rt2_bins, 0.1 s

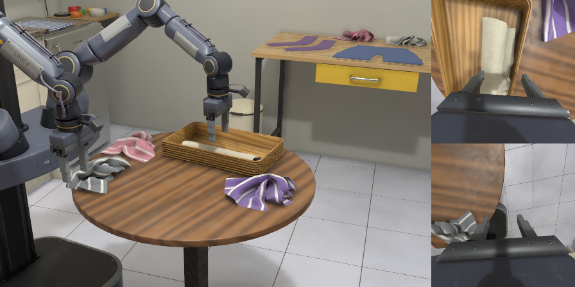R 399 -200 132, 0 0 -100, 5 -100 0, 62. L 580 263 107, 1 0 -100, 1 -100 0, 84. Camera 1275 -1134 731, -42 82 -39, 89 45 0

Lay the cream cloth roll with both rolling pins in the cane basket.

0 128 128 128 128 128 128 112 125 134 125 128 129 124 61
